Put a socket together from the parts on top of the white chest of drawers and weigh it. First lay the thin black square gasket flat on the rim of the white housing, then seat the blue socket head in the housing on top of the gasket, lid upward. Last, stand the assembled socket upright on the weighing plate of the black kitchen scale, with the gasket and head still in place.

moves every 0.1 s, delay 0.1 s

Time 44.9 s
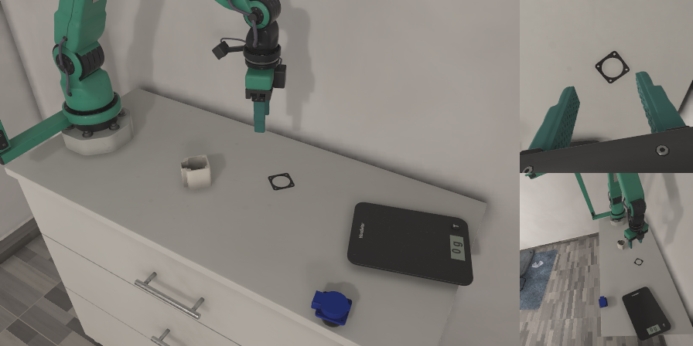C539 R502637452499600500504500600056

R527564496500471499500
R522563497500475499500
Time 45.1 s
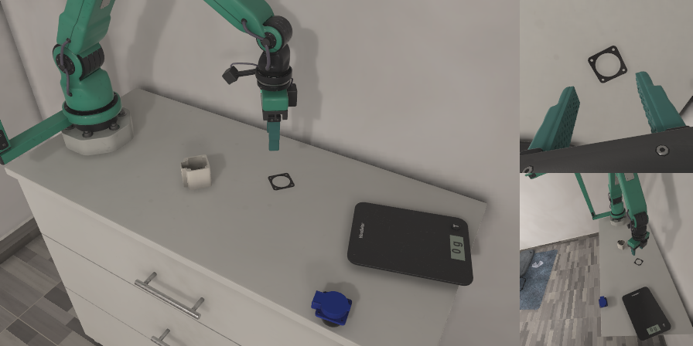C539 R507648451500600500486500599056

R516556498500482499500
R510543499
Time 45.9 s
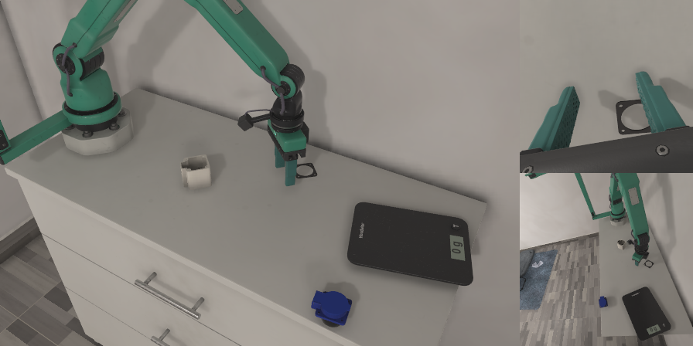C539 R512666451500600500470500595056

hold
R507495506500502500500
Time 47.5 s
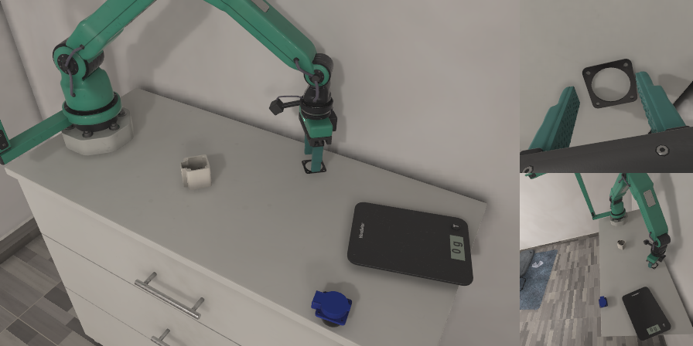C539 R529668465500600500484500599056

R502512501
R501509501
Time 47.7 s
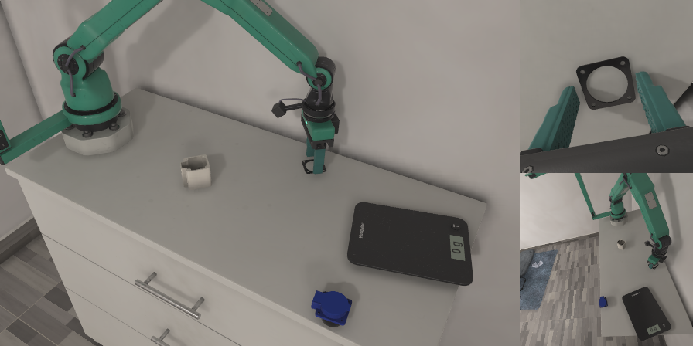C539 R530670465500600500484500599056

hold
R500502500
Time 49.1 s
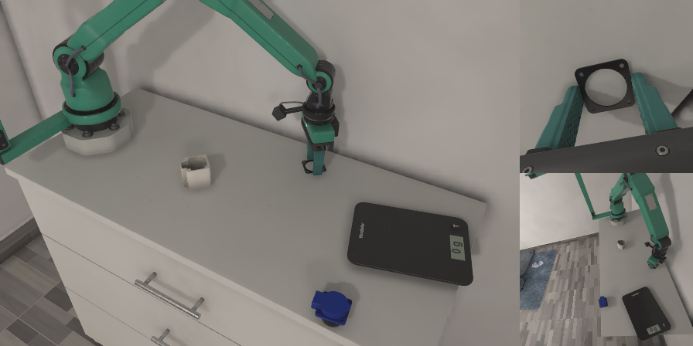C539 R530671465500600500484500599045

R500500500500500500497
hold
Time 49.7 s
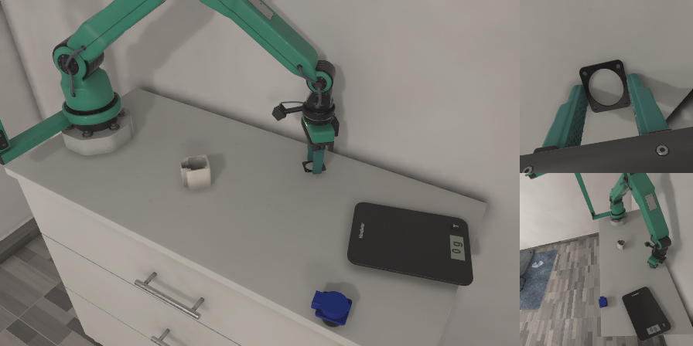C539 R530671465500600500484500599038

R500500500500500500497
hold
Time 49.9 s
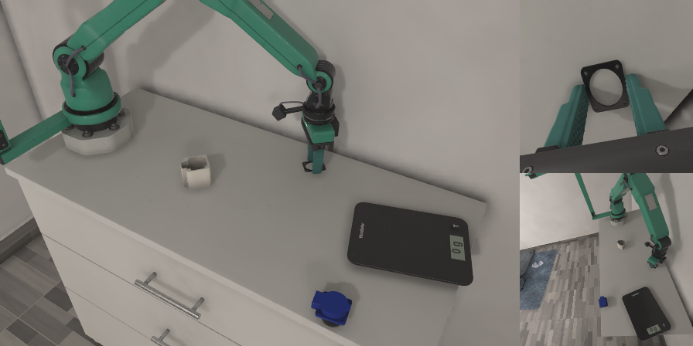C539 R530671465500600500484500599036

R500501500500500500497
hold
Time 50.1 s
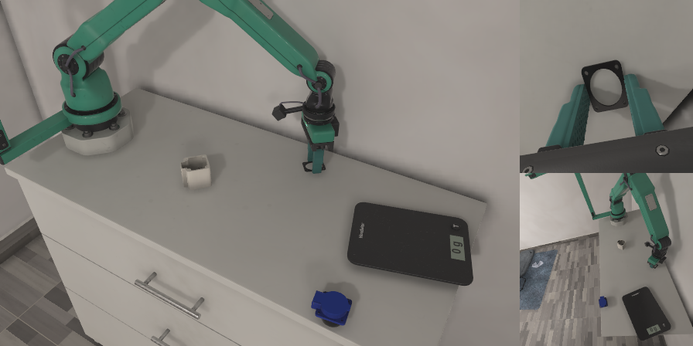C539 R530671465500600500484500599033

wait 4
R500500500
R500499500
R500497500
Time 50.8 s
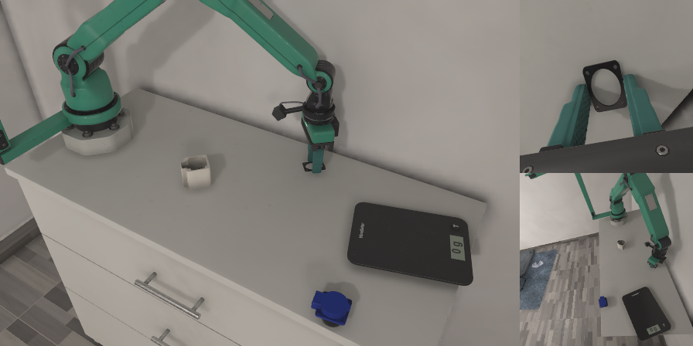C539 R530671465500600500484500599033

R500495500
R500491500
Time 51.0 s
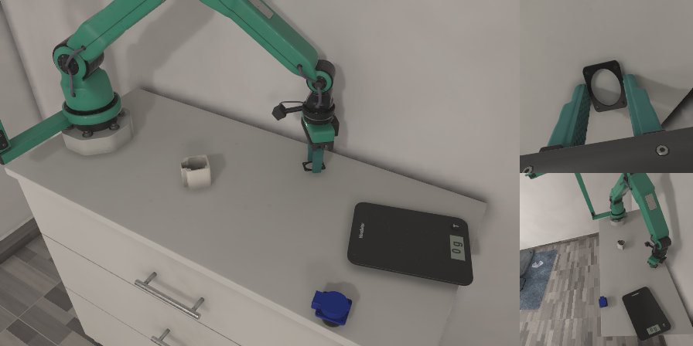C539 R530670465500600500484500599033

R500486500
R500480500
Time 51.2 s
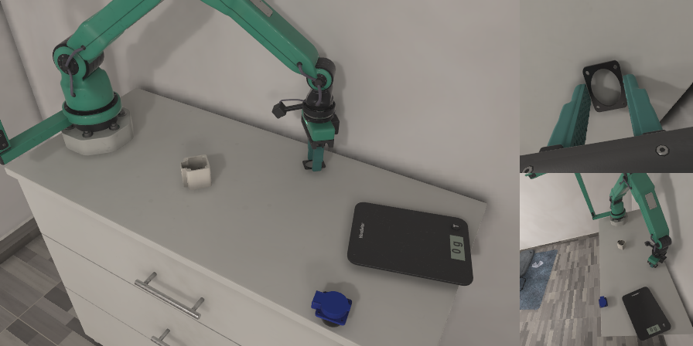C539 R530668465500600500484500599033

R500476500
R500481500
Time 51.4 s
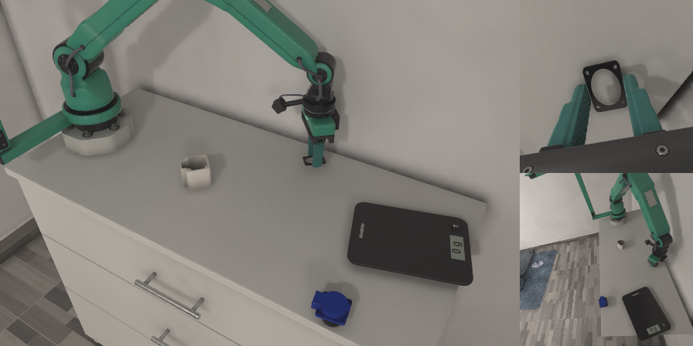C539 R530664465500600500484500599033

R500489500
hold
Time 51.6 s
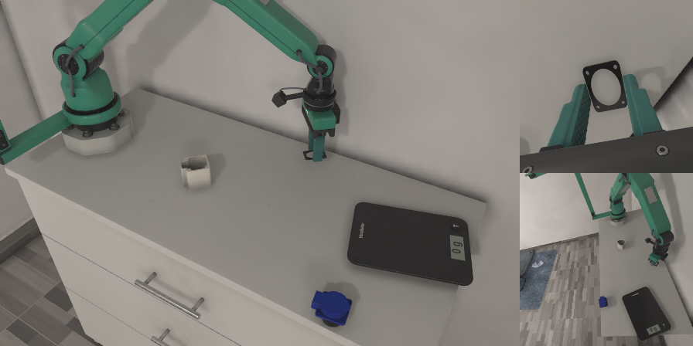C539 R530662465500600500484500599033

hold
hold
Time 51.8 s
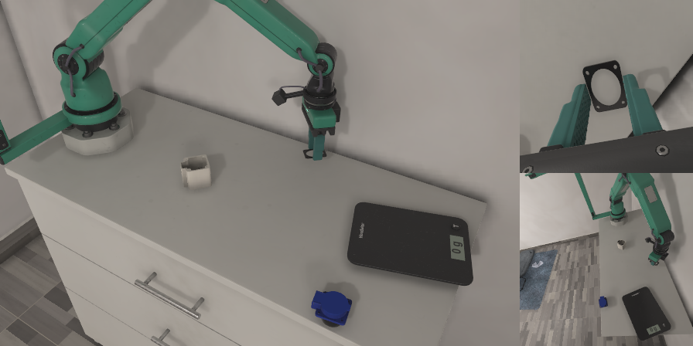C539 R530661465500600500484500599033

R493492498
R483483496500499500500
R466478492500498500500
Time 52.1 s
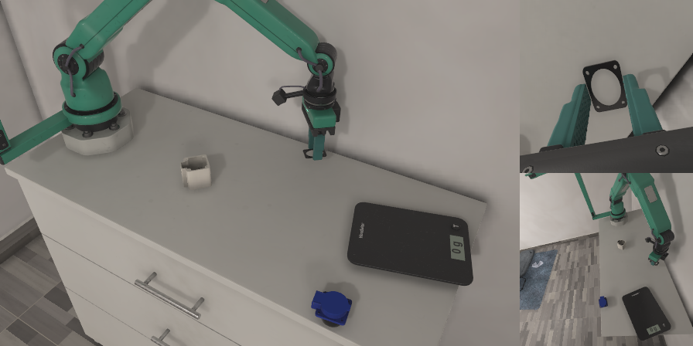C539 R529660465500600500484500599033

R450479489500497500500
R439484486500496500500
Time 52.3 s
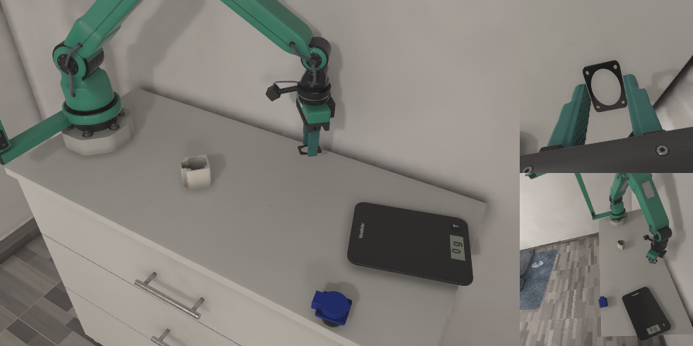C539 R523656464501600500483500599033

R434487485500495501500
R432490485500495501500
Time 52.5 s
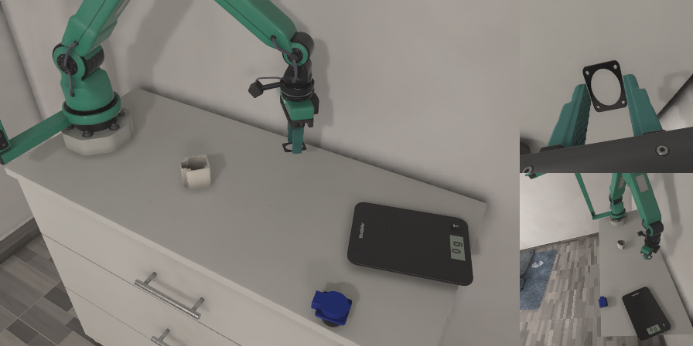C539 R512654461501600500480500598033

R431491485500495501500
R431492485500495500500
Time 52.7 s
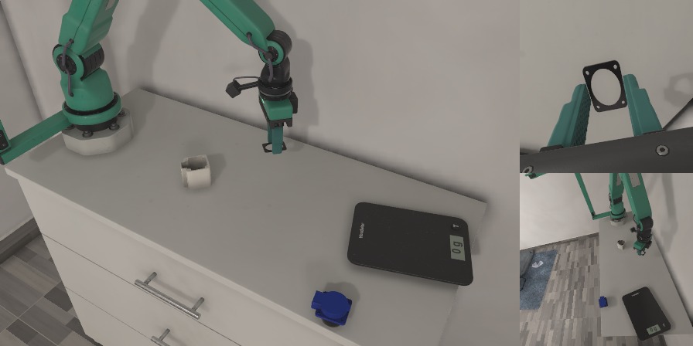C539 R501652458501600500477500597033

R431493485500495501500
R433494485500496501500
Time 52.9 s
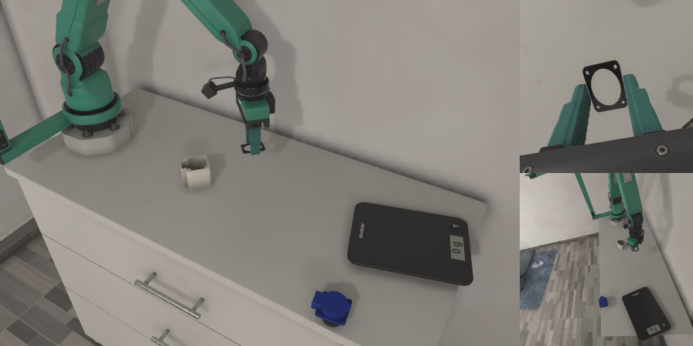C539 R489650455501600500475501597033

R437495486500497501500
R449499489
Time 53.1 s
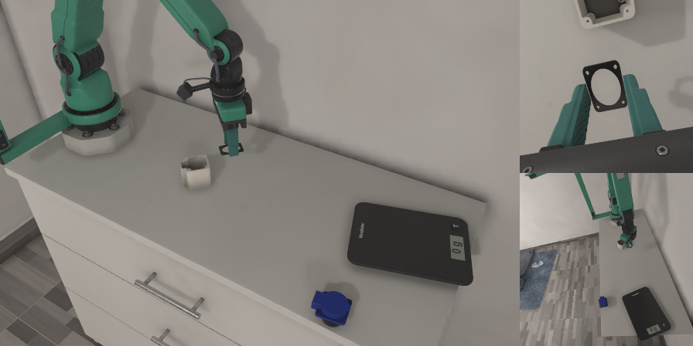C539 R477649453501600500472500596033

R463502492
R479503495
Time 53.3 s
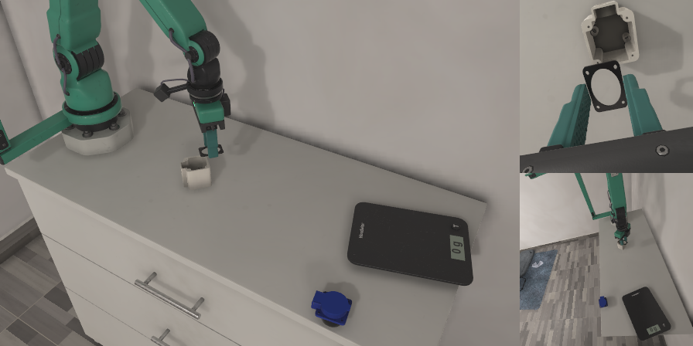C539 R469649451501600500471500596033

hold
R497500499500499500500
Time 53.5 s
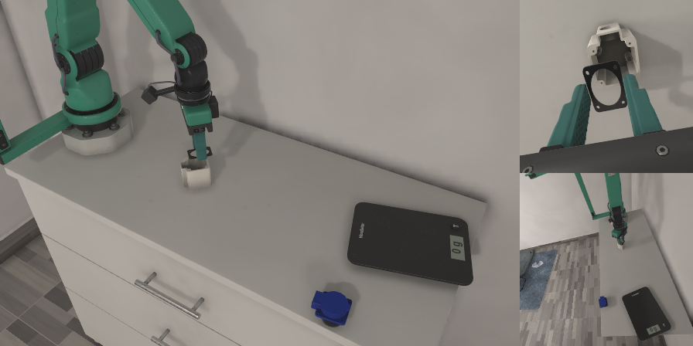C539 R465650450500600500471500596033

hold
hold
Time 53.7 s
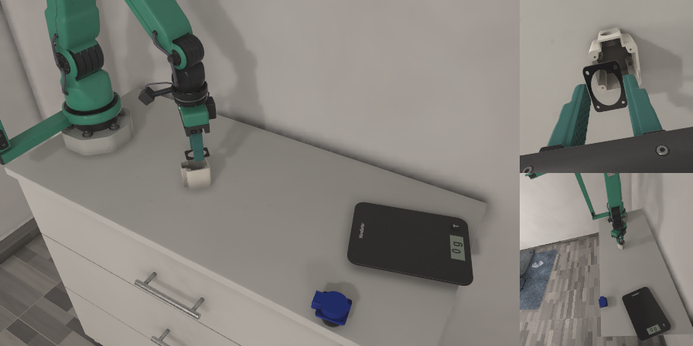C539 R465650450500600500471500596033

hold
R498507505500501500500
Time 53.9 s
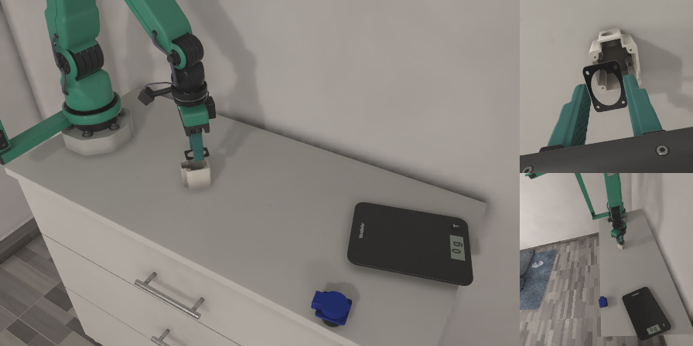C539 R465650450500600500470500596033

R496514508
R495519508500502500500
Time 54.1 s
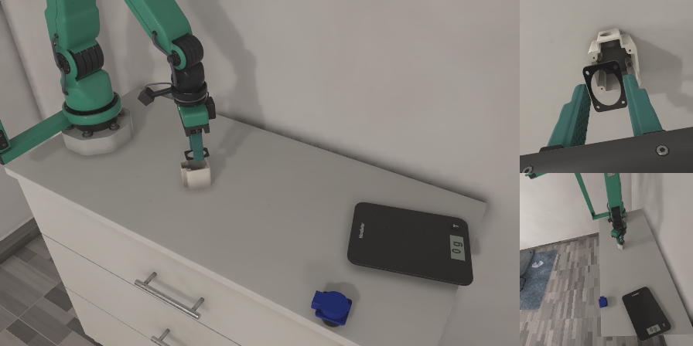C539 R464652451500600500471500596033

R497518505
R499514502
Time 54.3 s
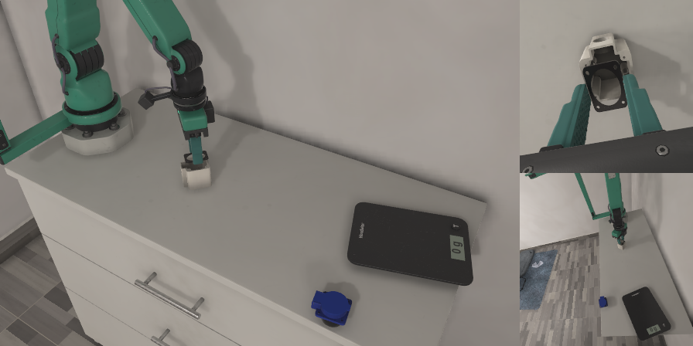C539 R464655452500600500472500596033

R500509501
R500505500
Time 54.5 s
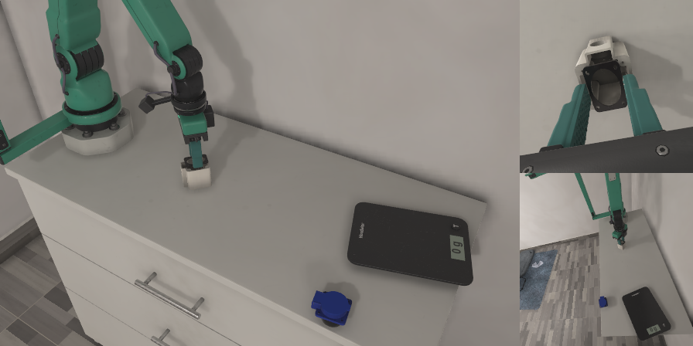C539 R464657452500600500472500596033

R500502500500500500529
hold
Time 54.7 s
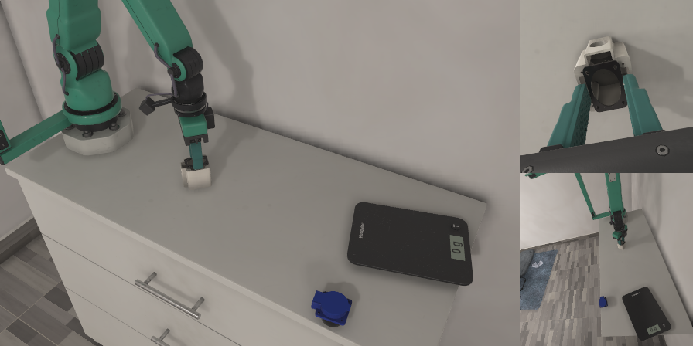C539 R464657452500600500472500596033

hold
hold
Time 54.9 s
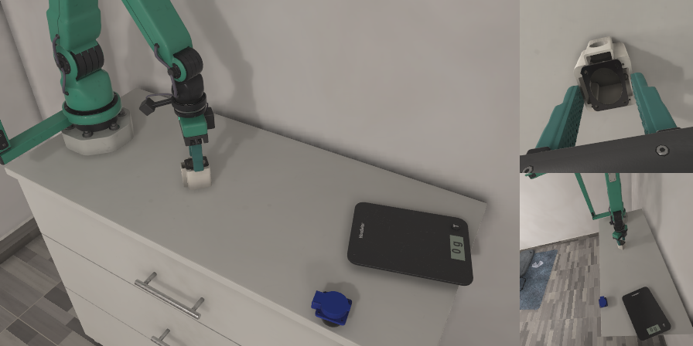C539 R464657452500600500472500596062

hold
hold
R504491495500500500508
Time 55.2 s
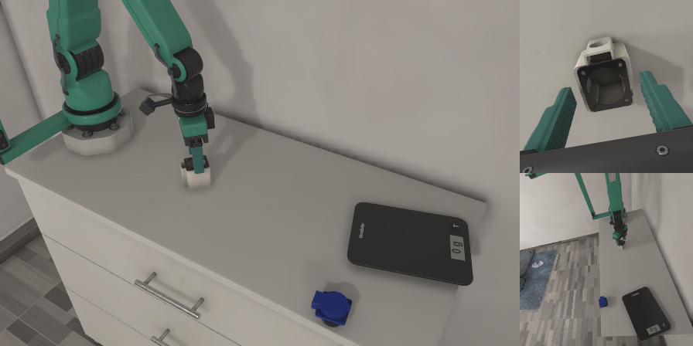C539 R464657452500600500472500596062

R509483488
R520481473499503499500
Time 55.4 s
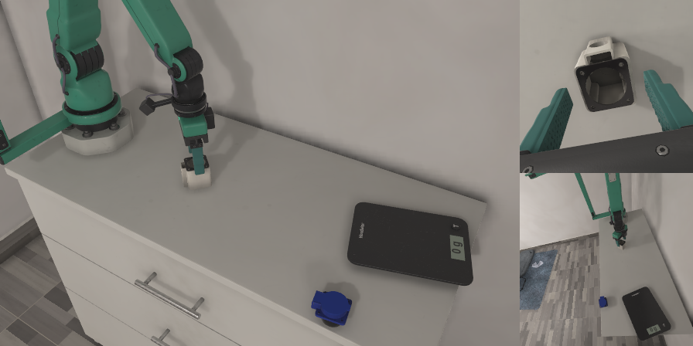C539 R464656451500600500472500596070

R530485459498506498500
R538492448497509496500
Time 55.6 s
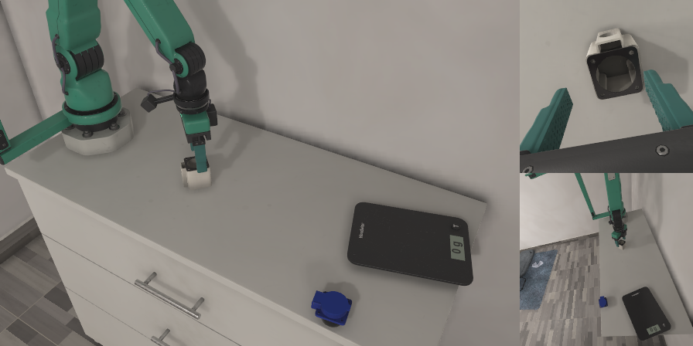C539 R468653447501600499474501597070

R542496442496512494500
R543499441495514493500
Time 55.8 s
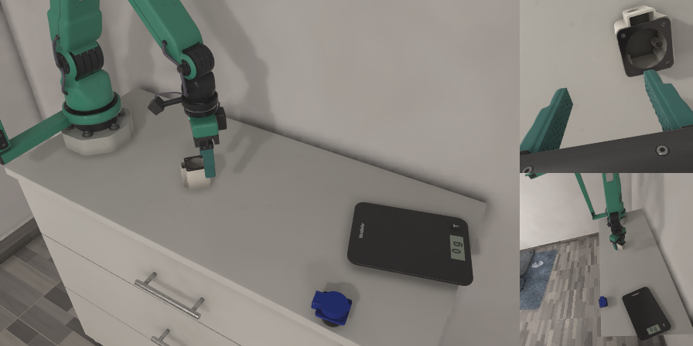C539 R475651438503600498479503598070

R543501440494516492500
R544501440494516491500
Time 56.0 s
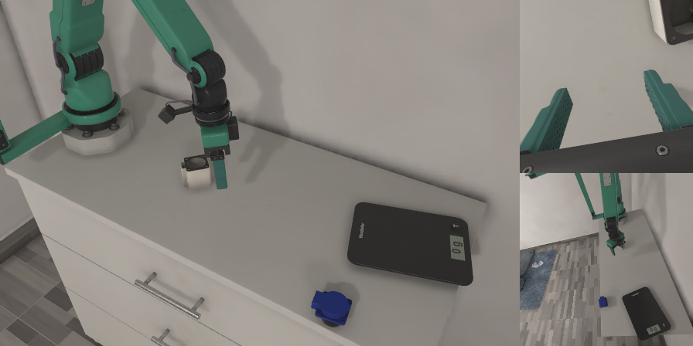C539 R482651428507600495488506599070

R544501439494516491500
R544501440495516491500
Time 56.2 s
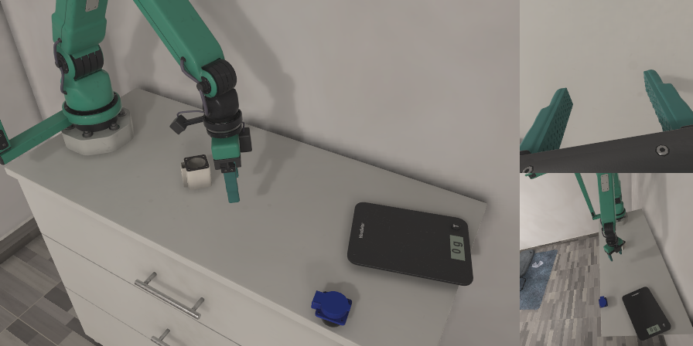C539 R490651418511599491498510600070

R543501440495516491500
R543501440495516490500
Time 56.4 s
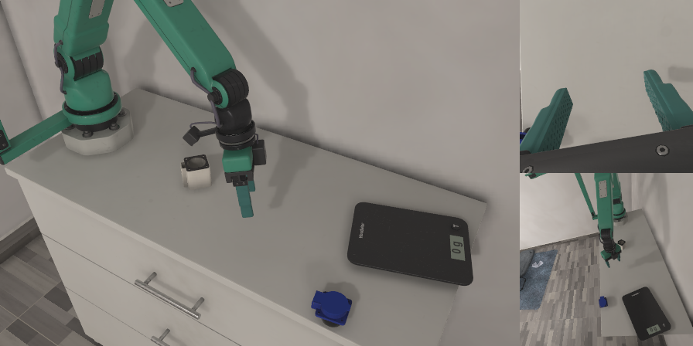C539 R497651408515598487507512599070

R544501440495516490500
R544501440495515490500
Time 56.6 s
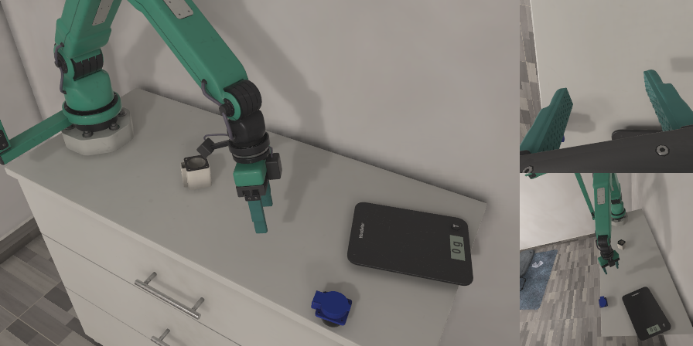C539 R505651398518597483517514598070

R543502441496514490500
R539503446497511492500
